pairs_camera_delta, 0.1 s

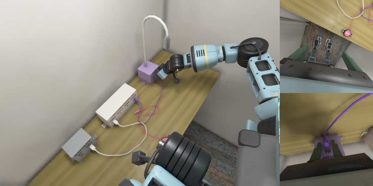R 111 -106 936, -37 23 90, -61 67 -42, 32. L 89 233 416, 8 58 81, 44 -75 49, 110. Base. Camera 1582, -8 -58 -81

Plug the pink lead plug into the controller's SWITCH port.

R: position x=+4 y=+1 z=-4 rotation rx=+0.0 ry=+0.0 rz=-0.1 | L: position x=+0 y=+0 z=+0 | base forward=+0 left=+0 turn_left=+0.0
